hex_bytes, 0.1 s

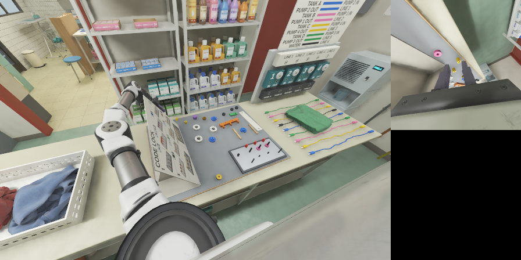R -208 537 653, 53 83 15, -1 -17 99, 28. Base. Camera 630, 0 73 68, 100 0 0

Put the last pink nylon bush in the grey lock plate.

80877B8608827DF7B4BEF800800800
